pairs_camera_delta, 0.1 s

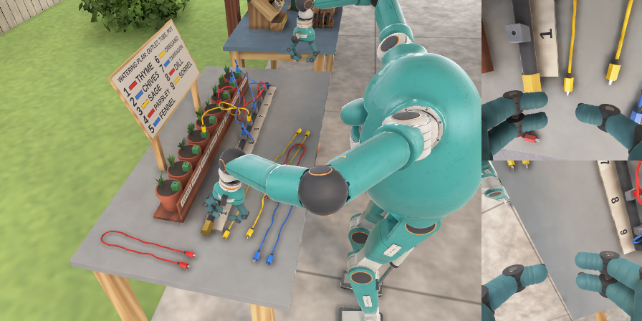R 257 -410 1545, 7 77 64, -82 -32 48, 26, tips 0 -23 130, 12 21 131, -12 21 131. L -46 168 1114, -12 70 70, 92 34 -18, 26, tips 0 22 130, 12 -21 131, -12 -21 131. Base. Camera 933, -8 -76 -65

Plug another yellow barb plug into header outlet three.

R: position x=-1 y=+0 z=+0 grip=-1 thumb thumb_x=+0 thumb_y=+0 thumb_z=+0 index index_x=+0 index_y=+0 index_z=+0 middle middle_x=+0 middle_y=+1 middle_z=+1 | L: position x=+2 y=+28 z=+24 rotation rx=+0.1 ry=-0.1 rz=+0.1 grip=+1 thumb thumb_x=+0 thumb_y=+1 thumb_z=+0 index index_x=+0 index_y=+0 index_z=+0 middle middle_x=+0 middle_y=+0 middle_z=+0 | base forward=+0 left=+0 turn_left=+0.0
